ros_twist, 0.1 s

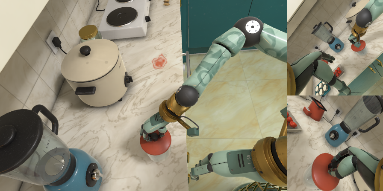R 522 -114 119, 5 1 -100, 98 20 5, 16, tips 12 26 104, 17 55 105, 3 55 105. L 362 33 279, 0 0 -100, -100 0 0, 81, tips 13 10 103, 18 -89 104, 3 -89 105. Camera 432 147 702, 19 -58 -79, -98 -8 -18

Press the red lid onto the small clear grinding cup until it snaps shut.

right_twist: {linear: {x: -0.002, y: 0.003, z: -0.017}, angular: {x: 0.00, y: 0.00, z: 0.00}}
right_gripper: {position: 0.001}
right_thumb: {thumb_x: 0.000, thumb_y: 0.000, thumb_z: 0.000}
right_index: {index_x: 0.000, index_y: 0.000, index_z: 0.000}
right_middle: {middle_x: 0.000, middle_y: 0.000, middle_z: 0.000}
left_twist: {linear: {x: 0.000, y: 0.000, z: 0.000}, angular: {x: 0.00, y: 0.00, z: 0.00}}
left_gripper: {position: 0.081}
left_thumb: {thumb_x: 0.000, thumb_y: 0.000, thumb_z: 0.000}
left_index: {index_x: 0.000, index_y: 0.000, index_z: 0.000}
left_middle: {middle_x: 0.000, middle_y: 0.000, middle_z: 0.000}
